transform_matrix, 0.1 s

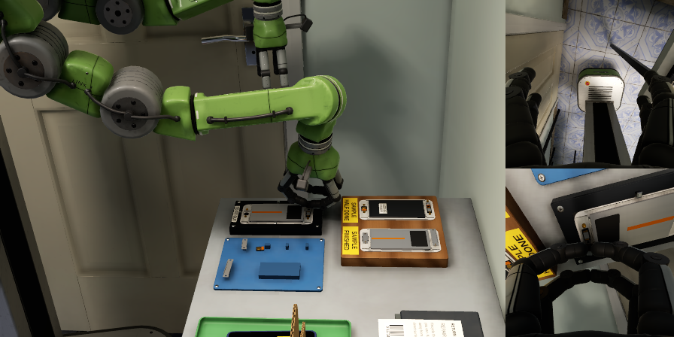R 562 -157 37, -4 28 -96, -92 36 14, 2, tips 18 -9 131, 18 9 131, -18 6 130, -18 -6 130. L 528 115 168, 0 0 -100, 0 -100 0, 126, tips 18 74 147, 18 -74 147, -18 -74 147, -18 74 147. Camera 406 -1282 780, 4 86 -51, 99 -9 -8
right matrix: -0.384 -0.922 -0.043 0.562 -0.892 0.359 0.276 -0.157 -0.239 0.144 -0.960 0.037; gripper: 0.002; thumb: 0.018 -0.009 0.131; index: 0.018 0.009 0.131; middle: -0.018 0.006 0.130; ring: -0.018 -0.006 0.130
left matrix: 1.000 0.000 -0.001 0.528 0.000 -1.000 0.001 0.115 -0.001 -0.001 -1.000 0.168; gripper: 0.126; thumb: 0.018 0.074 0.147; index: 0.018 -0.074 0.147; middle: -0.018 -0.074 0.147; ring: -0.018 0.074 0.147

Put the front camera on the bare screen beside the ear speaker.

right matrix: -0.249 -0.964 -0.094 0.561 -0.937 0.215 0.277 -0.149 -0.247 0.157 -0.956 0.033; gripper: 0.000; thumb: 0.018 -0.006 0.129; index: 0.018 0.004 0.128; middle: -0.018 0.002 0.128; ring: -0.018 -0.001 0.128
left matrix: 1.000 0.000 -0.001 0.528 0.000 -1.000 0.000 0.115 -0.001 0.000 -1.000 0.168
